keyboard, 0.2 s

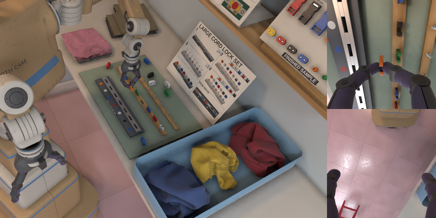R -211 803 413, 0 100 0, 63 0 77, 126, tips 0 -74 146, 0 74 147. L 0 1068 1051, 2 100 -6, 86 1 51, 0, tips 0 8 146, 0 -7 146. Base. Camera 1153, 11 75 65, 99 -14 0

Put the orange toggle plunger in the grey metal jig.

L> a41 w23 k2 l1
